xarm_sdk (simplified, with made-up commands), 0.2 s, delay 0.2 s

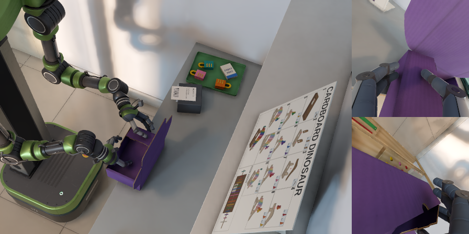R 503 5 814, 19 65 -73, -79 55 28, 94, tips 0 -56 145, 12 55 147, -12 55 147. L 569 109 868, 84 -20 -50, 8 -87 48, 45, tips 0 31 145, 12 -31 147, -12 -31 147. Base. Camera 998 -696 2471, -18 49 -85, 91 40 4
right.set_servo_cartesian([503.2, 4.5, 814.3, 159.4, 38.4, -137.7])
right.set_gripper_position(634)
right.move_thumb(0.0, -56.4, 145.4)
right.move_index(11.5, 54.7, 146.5)
right.move_middle(-11.5, 54.9, 146.5)
left.set_servo_cartesian([569.2, 108.6, 867.6, 135.9, -46.2, 40.1])
left.set_gripper_position(306)
left.move_thumb(0.0, 31.0, 145.2)
left.move_index(11.5, -31.4, 146.8)
left.move_middle(-11.5, -31.4, 146.6)
base.move(0.0, 0.0, 0.0)

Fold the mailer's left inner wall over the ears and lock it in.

right.set_servo_cartesian([502.8, 3.6, 803.2, 156.8, 36.8, -139.4])
right.set_gripper_position(721)
right.move_thumb(0.0, -69.3, 143.3)
right.move_index(11.5, 55.1, 146.4)
right.move_middle(-11.5, 55.3, 146.4)
left.set_servo_cartesian([573.4, 103.8, 846.1, 162.3, -52.1, 15.2])
left.set_gripper_position(186)
left.move_thumb(0.0, 21.0, 143.2)
left.move_index(11.5, -24.4, 145.8)
left.move_middle(-11.5, -23.5, 145.5)
